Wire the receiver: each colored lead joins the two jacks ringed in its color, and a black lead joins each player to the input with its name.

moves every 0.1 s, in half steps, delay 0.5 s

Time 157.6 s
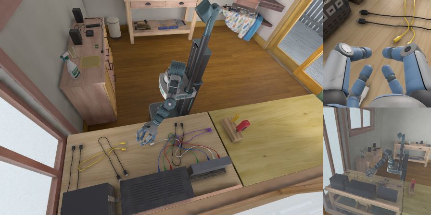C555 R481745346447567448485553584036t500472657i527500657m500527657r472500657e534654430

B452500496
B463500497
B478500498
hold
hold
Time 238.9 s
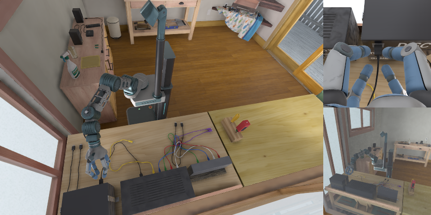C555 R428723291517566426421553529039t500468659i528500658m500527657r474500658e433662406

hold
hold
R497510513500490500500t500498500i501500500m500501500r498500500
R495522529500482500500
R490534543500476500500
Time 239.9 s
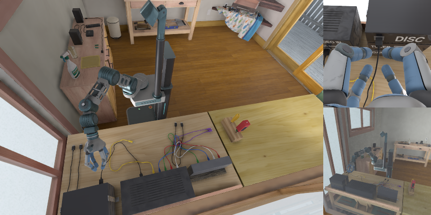C555 R426721301523564427419554522036t500472658i527500658m500527658r473500658e428658413

R493534542501474498500
R495526534503480500500
R498514519
R500506507500496500500
hold
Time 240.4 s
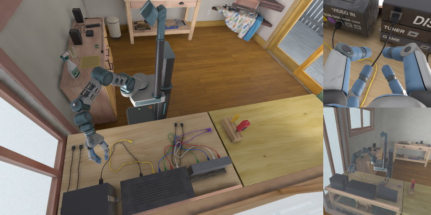C555 R424732315542565437415553499037t500472658i528500658m500528658r472500658e416663414

hold
hold
B496500500
B485500498
B470500496
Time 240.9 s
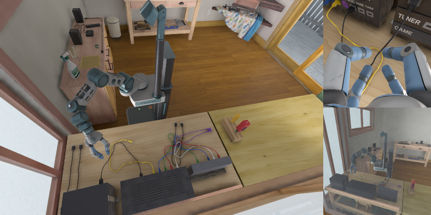C555 R424736321549566443416553489037t500472658i528500658m500528658r472500658e412665414

B456500494
B447500493
B445500492
B449500493
B457500494
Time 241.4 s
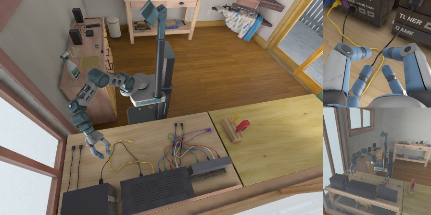C555 R425737321549565443416554489037t500472658i528500658m500528658r472500658e414665415

B470500495
B486500497
hold
hold
hold
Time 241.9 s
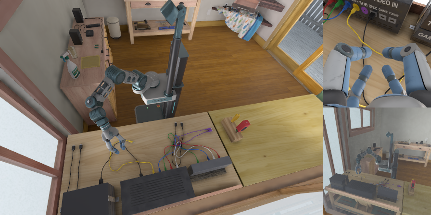C555 R448736329548566441416553491037t500472658i528500658m500528658r472500658e439665423

hold
hold
hold
hold
R502510514500492500500
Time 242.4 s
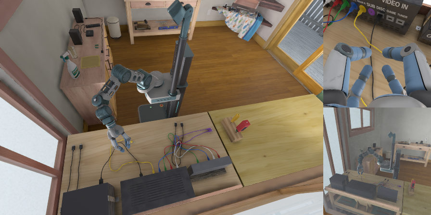C555 R454736332547566441416553492037t500472658i528500658m500528658r472500658e446665426

R502522527500482500500
R502530540500472500500
R503530545502468501500
R505530549502466501500
R507530550502464501500
R504536551500464500500
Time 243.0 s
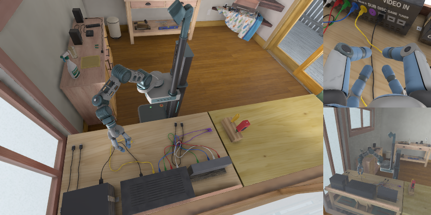C555 R455738333549566443416553489037t500472658i528500658m500528658r472500658e444667425

R506542548500466500500
R506544542503472500500
R504540531503478500500
R502526517
R501510506500496500500
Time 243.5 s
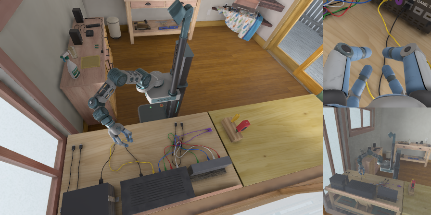C555 R456746346563567460422552465037t500472658i528500658m500528658r472500658e436675424

hold
hold
hold
R502510501500498500500
R499522502500494500500
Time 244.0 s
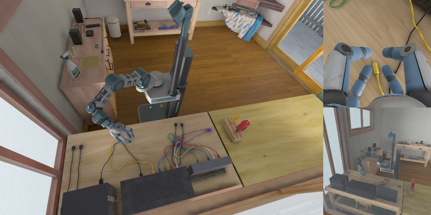C555 R457755354569567473430553452037t500472658i528500658m500528658r472500658e432682422

R499534502500492500500
R497538500500494500500
R499534502
R500526500t500506500i493500500m500494500r506500500
R500516500t500503499i497500499m500498499r502500499
